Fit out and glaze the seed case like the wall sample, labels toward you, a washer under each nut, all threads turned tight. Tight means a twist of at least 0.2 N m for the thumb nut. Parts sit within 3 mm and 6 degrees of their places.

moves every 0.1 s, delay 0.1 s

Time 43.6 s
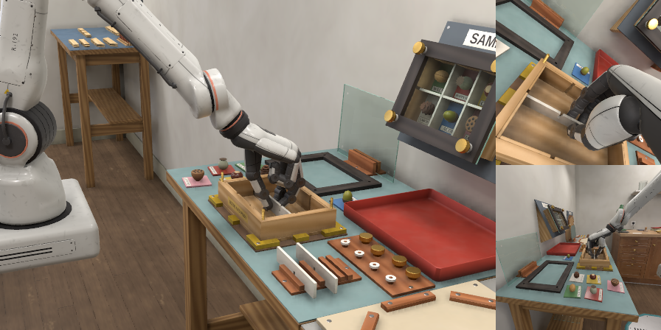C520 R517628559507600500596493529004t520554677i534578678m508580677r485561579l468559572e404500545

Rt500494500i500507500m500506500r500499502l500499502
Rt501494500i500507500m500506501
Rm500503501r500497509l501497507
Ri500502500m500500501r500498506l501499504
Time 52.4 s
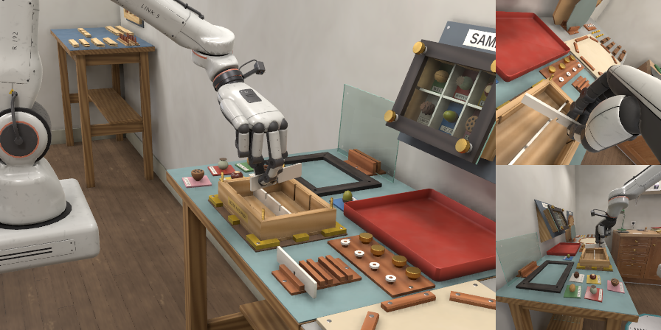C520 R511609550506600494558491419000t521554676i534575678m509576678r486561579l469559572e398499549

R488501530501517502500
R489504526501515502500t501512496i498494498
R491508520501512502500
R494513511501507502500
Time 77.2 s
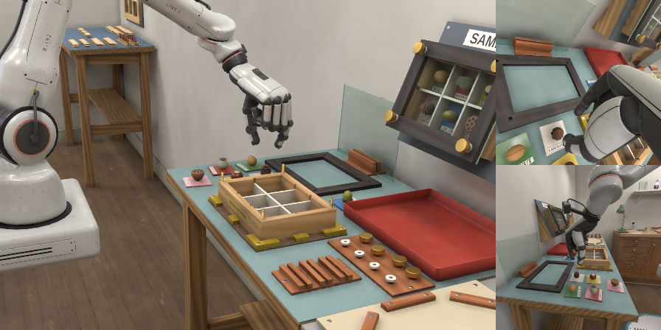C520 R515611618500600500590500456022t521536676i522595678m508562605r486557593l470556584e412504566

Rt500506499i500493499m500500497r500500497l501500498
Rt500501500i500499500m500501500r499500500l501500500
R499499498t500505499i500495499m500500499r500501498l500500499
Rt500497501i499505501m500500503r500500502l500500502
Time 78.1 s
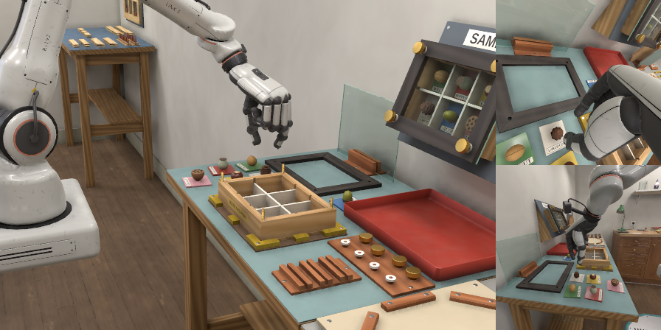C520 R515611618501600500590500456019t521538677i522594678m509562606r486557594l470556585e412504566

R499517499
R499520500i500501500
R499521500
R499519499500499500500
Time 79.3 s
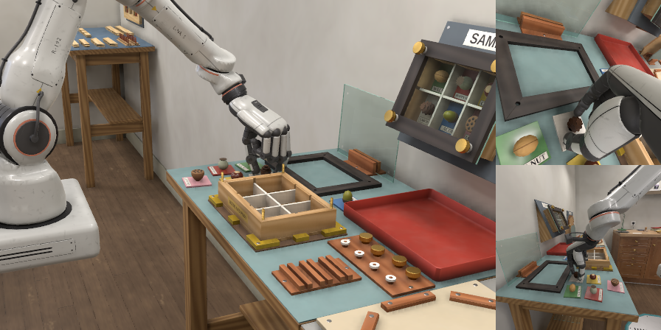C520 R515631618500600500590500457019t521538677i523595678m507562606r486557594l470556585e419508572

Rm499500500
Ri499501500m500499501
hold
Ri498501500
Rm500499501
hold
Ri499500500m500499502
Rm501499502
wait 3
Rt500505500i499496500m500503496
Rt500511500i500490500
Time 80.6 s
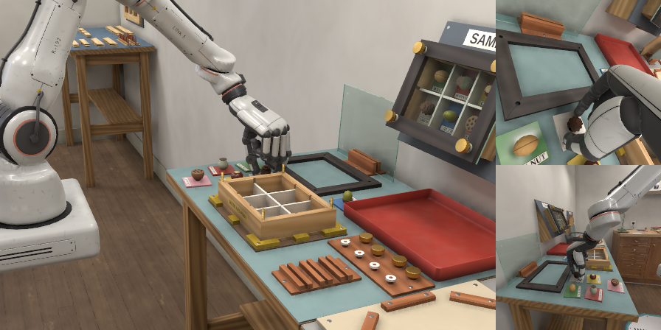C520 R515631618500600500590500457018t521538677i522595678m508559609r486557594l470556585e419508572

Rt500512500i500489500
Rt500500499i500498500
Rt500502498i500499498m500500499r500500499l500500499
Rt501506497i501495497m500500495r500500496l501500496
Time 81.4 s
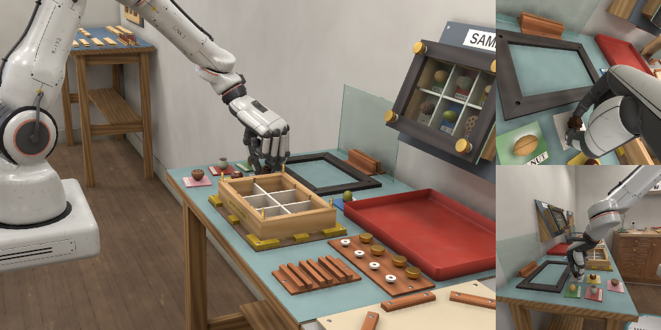C520 R515631618500600500590500457010t522545676i522589677m509562600r486557589l470556580e419508572

Rm500500496r500501496l500501497
Rm500500496r500501496l500501497
Rm500500496r500501496l500501497
R499494499m500500496r499501496l500501497
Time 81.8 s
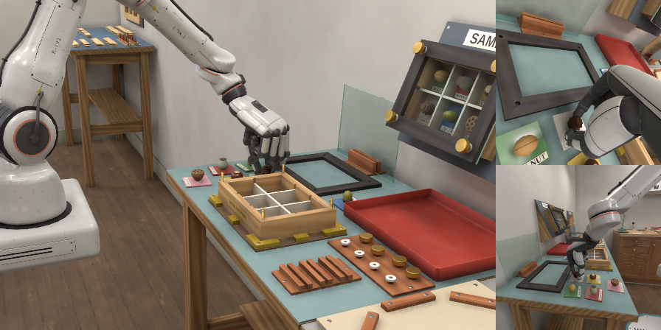C520 R515631618500600500590500457010t522544676i523589677m509563595r486558584l470558576e419508572

R500485499m500500496l500501497
R500472499
R500460498m500501497r500502498
R497456490
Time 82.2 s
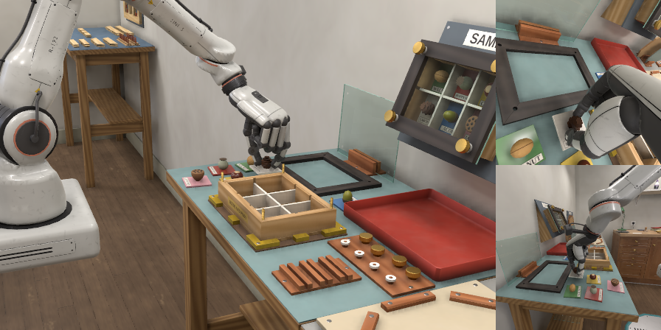C520 R515623618500600500590500457010t522544676i523589677m509563590r486558581l469559573e417506570

R494462476
R490476462r499502499
R488489452500499500500
R487498448
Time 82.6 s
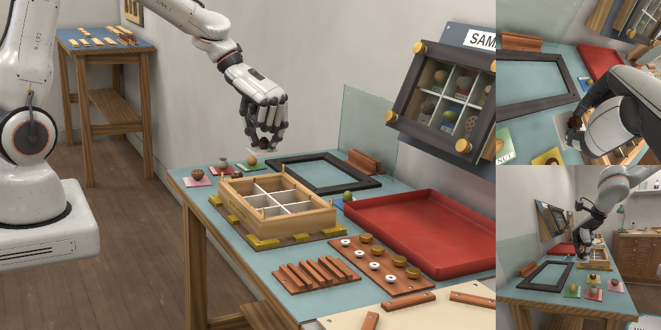C520 R512609607501600501590500457010t522544676i522589677m509564589r486560579l469559572e407501560

R486500447500499501500
R486499448
R487499449499499500500
R489502456
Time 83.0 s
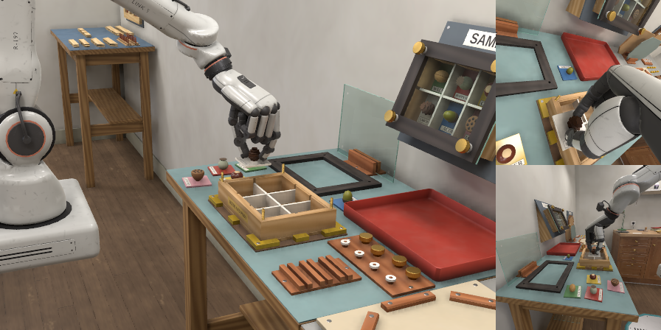C520 R506609584500600501591500459010t522544676i522589677m509564589r485561579l469559572e394499549

R491508468
R495513481499500500500
R498515492
R499513498
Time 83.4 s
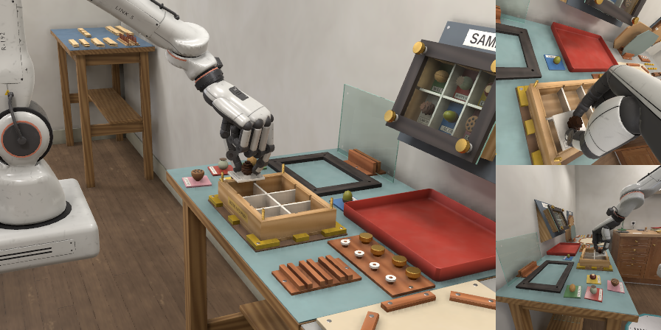C520 R503614571500600501592500460010t522544676i522589677m509564589r485561579l469559572e387498545

R500506500499500500500
hold
hold
hold
hold
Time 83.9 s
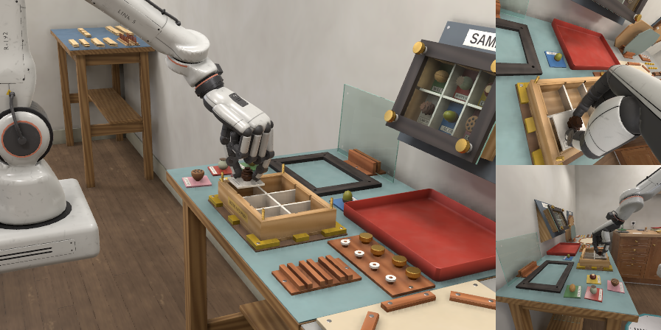C520 R503616571500600500592500460010t522544676i522589677m509564589r485561579l469559572e389498546

hold
R500500501
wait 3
R501503499
R502507498501500500500
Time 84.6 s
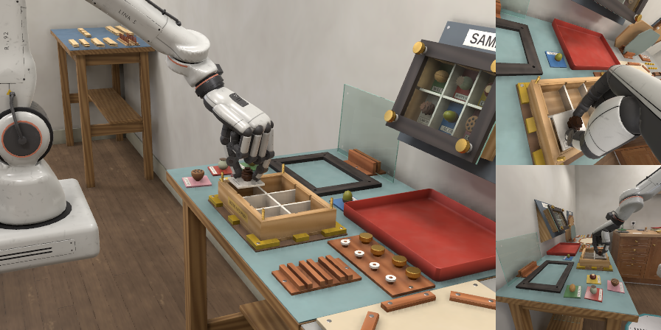C520 R503616572500600500592500460010t522544676i522589677m509564589r485561579l469559572e389498546

R501508499
R499505500
R498505500
R498507500
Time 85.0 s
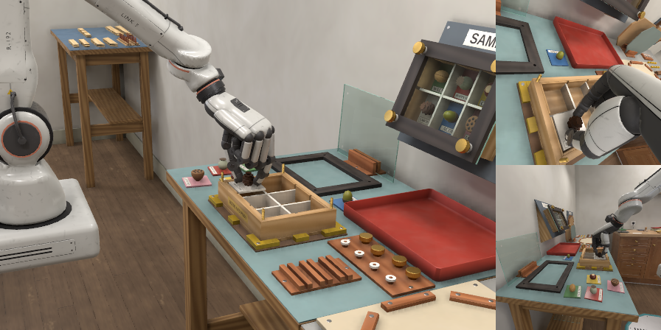C520 R503619572500600501592500460010t522544676i522589677m509564589r485561579l469559572e391498547

R499509500501499500500
R500509499502500500500
R500510498502500500500
R500510499502500500500
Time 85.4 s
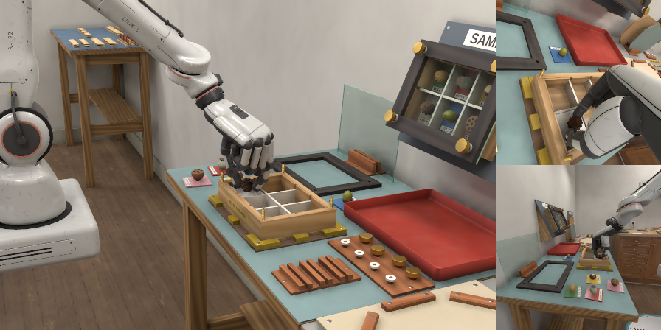C520 R503623572500600502592501460010t522544676i522589677m509564589r485561579l469559572e393498547

R500510499
R500508499501500500500
R499504499
hold
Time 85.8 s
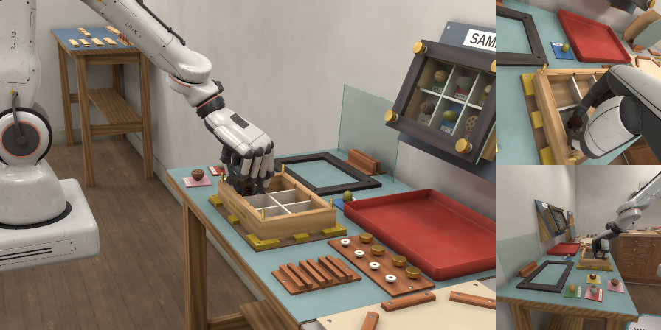C520 R503627571500600504592502460010t521544676i522588677m509564588r485561579l469559572e396499548

hold
Rt501504499i500497499
Rt501500500i500499500l500500501
Rt500499500i500501500l500500501
Rl501500500
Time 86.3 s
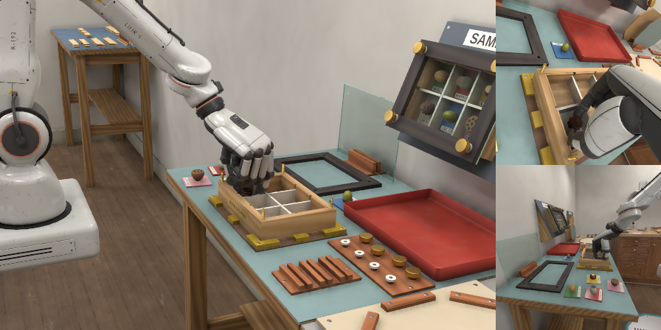C520 R503627571500600505592502460011t521544676i522589677m509564588r485561579l469559573e395499548

R500497501t500499500l501500500
R500489501
R500476501
R499465501
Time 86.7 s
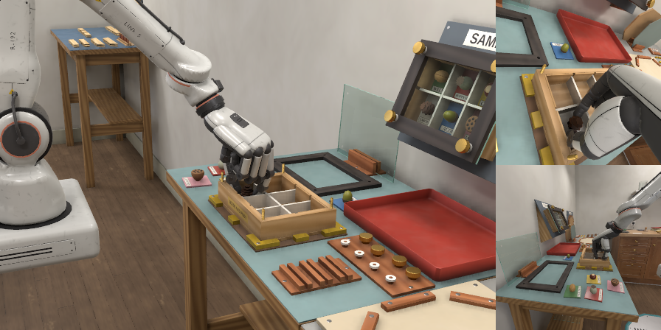C520 R503626571500600505592502460013t521543676i522590677m509564588r485561579l469559573e394499548

R493465509499501501500
R483472521499502501500
R475483531499502500500
R470493536499503500500r501500500l499500500
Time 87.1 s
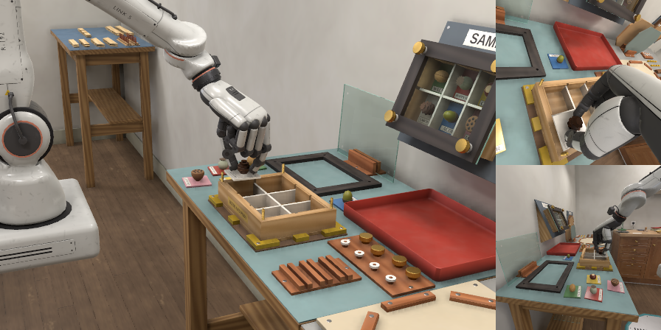C520 R499612576500600504591502459013t521543676i522590677m509564588r485561579l469559573e385498544

R469499538499503501500
R469500538499503501500t501501500
R469500538499503501500
R468501539500503502500r499500500l501500500
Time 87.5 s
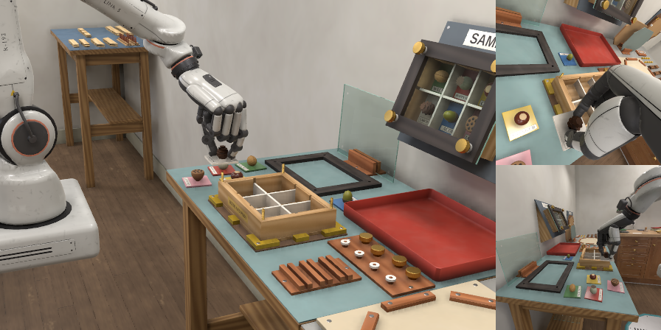C520 R487610592502600502589499454013t521543676i522590677m509564588r486561579l467559573e384498542

R472504535500503502500
R477509528500502502500
R484517519500501502500
R492524509t500501499
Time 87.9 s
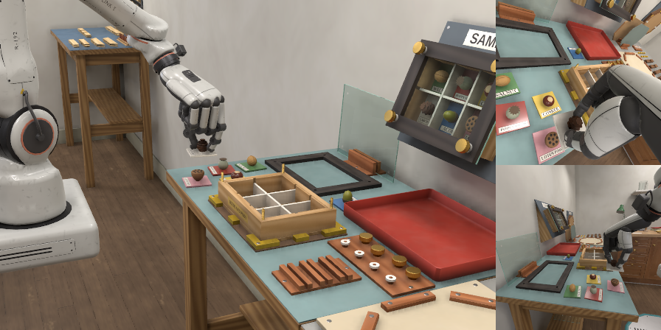C520 R474611607501600500587499450013t522543676i522590677m509564588r485561579l468559573e389498546

R497524502501500501500l501500500
R499520499i501499499
R500512499
Rt499501500
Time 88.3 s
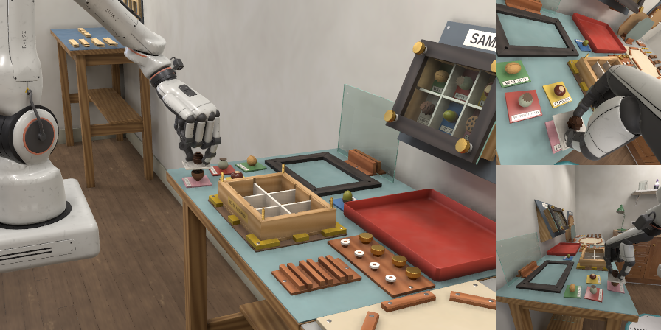C520 R472621610500600500586500450013t522543675i522590677m509564588r485561579l468559573e393499552

Rt500499501i499502501m500498517r500496514l502496512
Rt500503500i499498500m500498514r500497511l502497509
Rt501506499i500494499m500500506r500499504l501499504
R500504499t500505499i500494499m500501498r500501498l501501498
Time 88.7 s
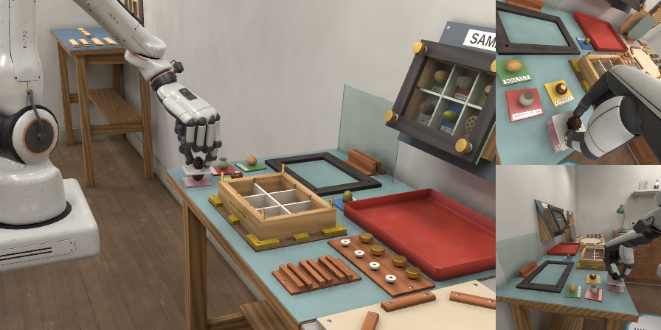C520 R472623610500600501587500450012t522543676i522591677m509561601r486557590l470555581e393499553

R500512498t500498500i500501500m500501500r501500500l501500500
R499517498t499493501i499507501m500499505r500500503l500500502
R499519498t500492501i499509501r500500503
R499522498499501501500t500490502i499510502m499500503r500500503l500500503
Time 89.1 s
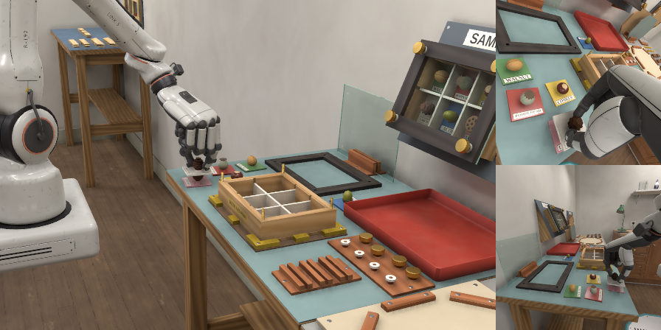C520 R472624610501600501587500450011t521544675i522589676m509562601r486558589l470556581e394499554

R498522498t501489502i499511502m499501502r500500503
Rt501488503i498513503
Rt501486503i498514503r500499502l501499501
Rt502484504i498516504m500500501
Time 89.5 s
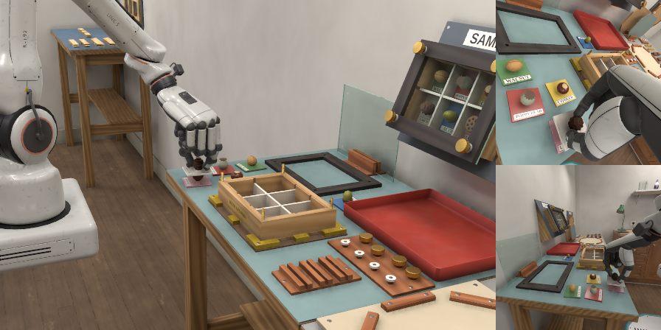C520 R473624610501600502586500449011t520543674i522590675m509562605r486558593l470556584e394499554

R498522497t501494502i499508502r500499500
Rt502499501i500503501m500500497r500500497l500501497
Rt501503500i500499500m500500495r500500496l501500496
Rr500500496l501501496
Rm500500495r500500496l501501496
Rm500500496r500500496
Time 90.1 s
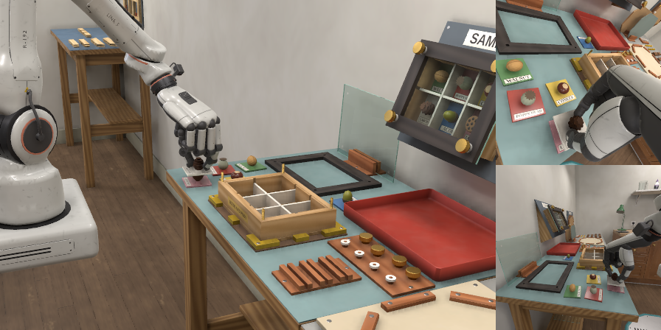C520 R473625610501600503586501449011t520544674i522590675m509562601r486557590l470556581e394499554

Rm500500496r500501496l500501497
Rm500500496r500501496l500501497
Rm500500496r500501496l500501497
R498517497m500500496r499501496l500501497
